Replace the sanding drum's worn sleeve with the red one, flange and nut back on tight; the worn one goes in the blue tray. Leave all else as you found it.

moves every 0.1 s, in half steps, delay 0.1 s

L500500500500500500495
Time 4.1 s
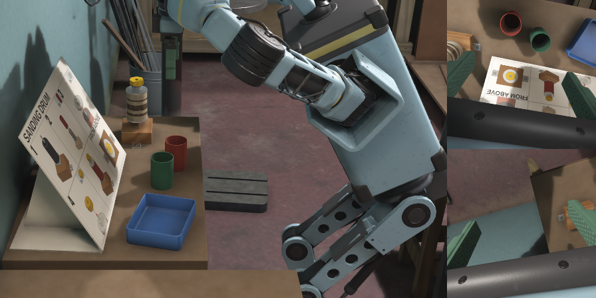C528 R492665740501600500498500400110e519631809 L474663652499600500500500400110e516630591

L492502512
L482504532500498500491
L468508558
L457512582500496500490
L449516594500496500500e457494592
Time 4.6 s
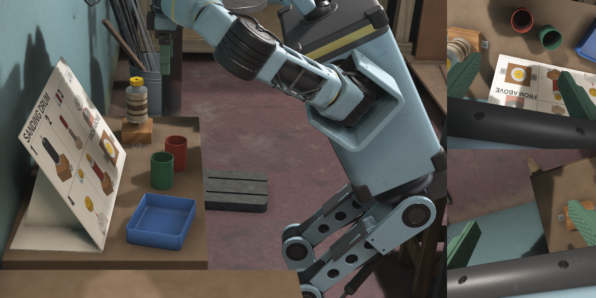C528 R492665740500600500498500400110e519631809 L469664660500600500501500400089e512629597

L445516598500496500490e461496602
L445518598500496500500e465504606
L447526596500496502490
L451542590500496502500
L455560582500496500492
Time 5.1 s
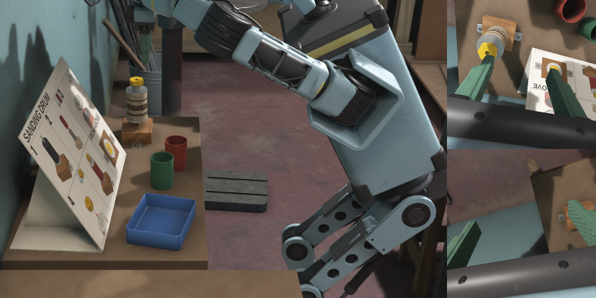C528 R492665740500600500498500400110e519631809 L455670686500600499505499400066e502630624

L464574562502496500500
L478584538502496502500
L488576516
L496554504
L500534500
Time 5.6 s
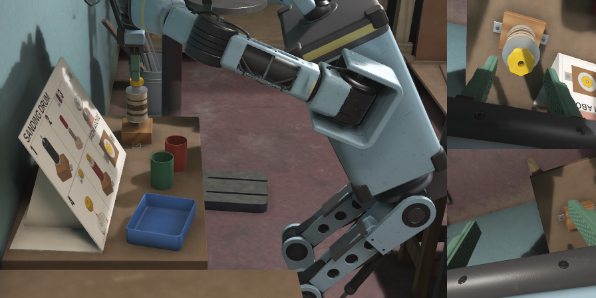C528 R492665740501600500498500400110e519631809 L448689698500600500508500400058e496641638

L500528500
L500520500
hold
hold
L500498500500498500486
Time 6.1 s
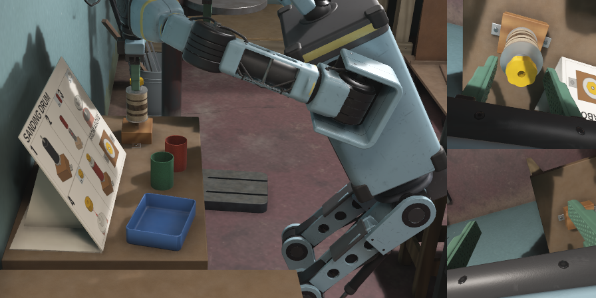C528 R492665740501600500498500400110e519631809 L448694698500600500508500400058e495644637

L502498500
hold
L502500500
L502500502500500500460
L500498500500500500460
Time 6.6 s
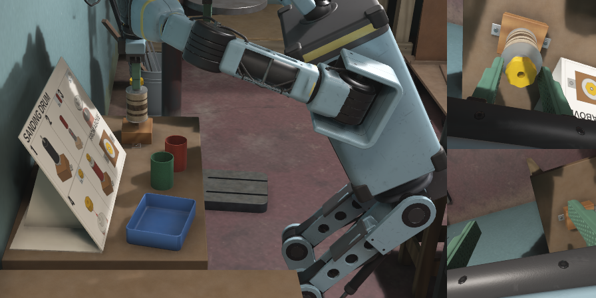C528 R492665740501600500498500400110e519631809 L448694698500600500508500400037e495644637

L500498500500500500490
L500498500500500500490
L500498500500498500490
L500498500500488500500e502492504
L500498500500474500500
L500498500500460500500
L500498500500450500500
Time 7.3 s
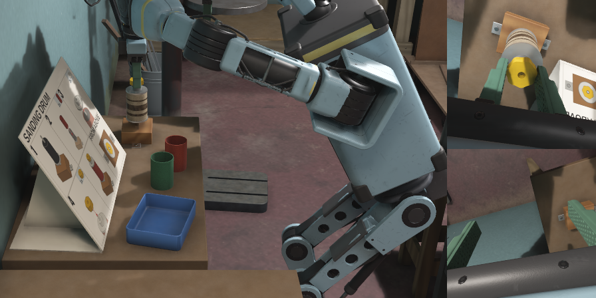C528 R492665740501600500498500400110e519631809 L448694698500600500517500402034e495643637

L500498500500436500500
L500498500500424500500
L500498500500410500500e504486506
L500498500500396498500
L500498500500390498500
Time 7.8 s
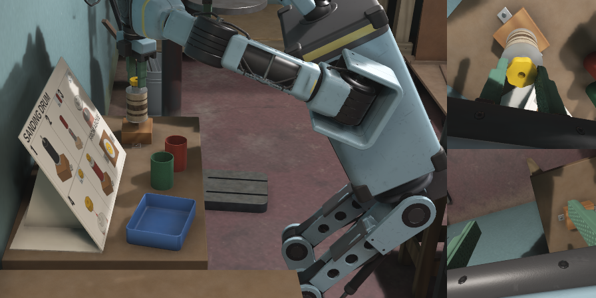C528 R492665740500600500498500400110e519631809 L448694699500600500573501431034e496641637

L500498500498390498500e508482512
L500498500498390498500
L500498500498390500500
L500498500500390500500
L500498500500390500500e510480510
